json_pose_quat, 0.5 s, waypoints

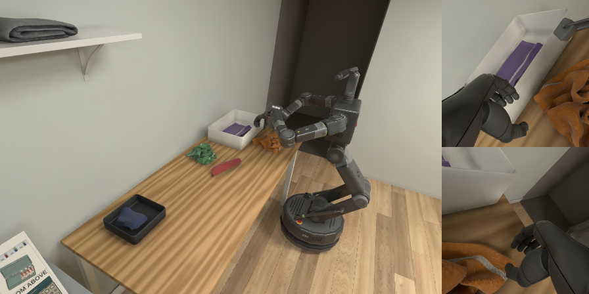R 484 -131 64, 0 0 -100, 48 -88 0, 30, tips 15 27 123, 21 71 124, 4 74 124, -12 74 122, -27 76 110. L 539 136 187, 0 0 -100, -90 43 0, 44, tips 15 -17 124, 21 -76 125, 4 -77 125, -12 -77 122, -27 -79 109. Base. Camera -29 1906 1052, 40 -77 -50, -87 -48 5
{"right": {"position": [0.484, -0.131, 0.064], "rotation": [0.001, -0.968, -0.250, -0.001], "gripper": 0.030, "thumb": [0.015, 0.027, 0.123], "index": [0.021, 0.071, 0.124], "middle": [0.004, 0.074, 0.124], "ring": [-0.012, 0.074, 0.122], "little": [-0.027, 0.076, 0.110]}, "left": {"position": [0.539, 0.136, 0.187], "rotation": [0.000, -0.536, 0.844, 0.001], "gripper": 0.044, "thumb": [0.015, -0.017, 0.124], "index": [0.021, -0.076, 0.125], "middle": [0.004, -0.077, 0.125], "ring": [-0.012, -0.077, 0.122], "little": [-0.027, -0.079, 0.109]}, "base": [0.000, 0.000, 0.000]}

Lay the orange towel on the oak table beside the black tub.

{"right": {"position": [0.483, -0.129, 0.017], "rotation": [0.001, -0.971, -0.241, -0.001], "gripper": 0.038, "thumb": [0.015, 0.021, 0.125], "index": [0.021, 0.073, 0.125], "middle": [0.004, 0.073, 0.125]}, "left": {"position": [0.539, 0.135, 0.187], "gripper": 0.043, "ring": [-0.013, -0.078, 0.122]}}
